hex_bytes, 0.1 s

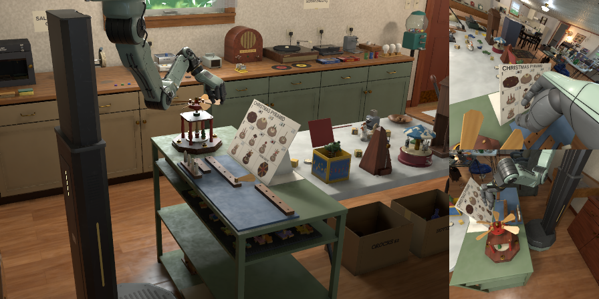R -28 699 2319, 16 98 15, 87 -7 -48, 12, tips 19 35 149, 20 78 150, 8 52 89, -13 49 80. Base. Camera 1772, 0 38 92, 100 -1 0

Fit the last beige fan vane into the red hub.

75F8E38687D57F2853E5E800800800800800800800800800800800800800800800
